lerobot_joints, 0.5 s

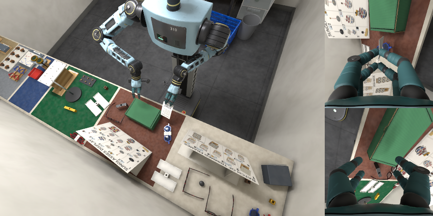R joints 52 53 -90 130 31 -79 53, 378 -148 168, 37 0 -93, 81 50 32, 70, tips 18 -43 131, 19 43 131, -19 43 131, -19 -43 131. L joints -42 2 -31 133 -42 -50 31, 352 99 182, 76 0 -65, -65 0 -76, 0, tips 19 6 130, 19 -6 131, -19 -8 130, -19 3 130. Torso joints 859. Base. Camera 656 337 1112, -25 -26 -93, -49 87 -11
{"right_j1.pos": 51.8, "right_j2.pos": 52.5, "right_j3.pos": -89.6, "right_j4.pos": 130.0, "right_j5.pos": 30.8, "right_j6.pos": -79.4, "right_j7.pos": 53.5, "right_grip.pos": 62, "right_thumb_x.pos": 18.2, "right_thumb_y.pos": -42.7, "right_thumb_z.pos": 130.7, "right_index_x.pos": 18.6, "right_index_y.pos": 43.0, "right_index_z.pos": 130.8, "right_middle_x.pos": -18.6, "right_middle_y.pos": 42.8, "right_middle_z.pos": 130.7, "right_ring_x.pos": -18.6, "right_ring_y.pos": -43.2, "right_ring_z.pos": 131.1, "left_j1.pos": -41.9, "left_j2.pos": 2.0, "left_j3.pos": -30.7, "left_j4.pos": 133.2, "left_j5.pos": -42.0, "left_j6.pos": -49.7, "left_j7.pos": 31.2, "left_grip.pos": 0, "left_thumb_x.pos": 18.7, "left_thumb_y.pos": 5.7, "left_thumb_z.pos": 129.8, "left_index_x.pos": 18.6, "left_index_y.pos": -5.5, "left_index_z.pos": 130.7, "left_middle_x.pos": -18.6, "left_middle_y.pos": -7.9, "left_middle_z.pos": 129.5, "left_ring_x.pos": -18.6, "left_ring_y.pos": 3.3, "left_ring_z.pos": 130.0, "t1.pos": 858.7, "forward.pos": 0.0, "left.pos": 0.0, "turn_left.pos": 0.0}

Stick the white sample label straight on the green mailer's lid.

{"right_j1.pos": 51.9, "right_j2.pos": 51.8, "right_j3.pos": -89.6, "right_j4.pos": 129.8, "right_j5.pos": 30.8, "right_j6.pos": -80.0, "right_j7.pos": 53.7, "right_grip.pos": 62, "right_thumb_x.pos": 18.1, "right_thumb_y.pos": -42.8, "right_thumb_z.pos": 130.7, "right_index_x.pos": 18.6, "right_index_y.pos": 43.4, "right_index_z.pos": 130.8, "right_middle_x.pos": -18.6, "right_middle_y.pos": 42.8, "right_middle_z.pos": 130.7, "right_ring_x.pos": -18.6, "right_ring_y.pos": -42.8, "right_ring_z.pos": 130.8, "left_j1.pos": -42.0, "left_j2.pos": 2.5, "left_j3.pos": -30.2, "left_j4.pos": 133.5, "left_j5.pos": -41.3, "left_j6.pos": -49.5, "left_j7.pos": 31.2, "left_grip.pos": 0, "left_thumb_x.pos": 18.7, "left_thumb_y.pos": -3.0, "left_thumb_z.pos": 125.7, "left_index_x.pos": 18.6, "left_index_y.pos": 13.5, "left_index_z.pos": 120.0, "left_middle_x.pos": -18.6, "left_middle_y.pos": 9.7, "left_middle_z.pos": 119.8, "left_ring_x.pos": -18.6, "left_ring_y.pos": -10.7, "left_ring_z.pos": 122.3, "t1.pos": 858.7, "forward.pos": 1.0, "left.pos": -66.5, "turn_left.pos": -0.6}
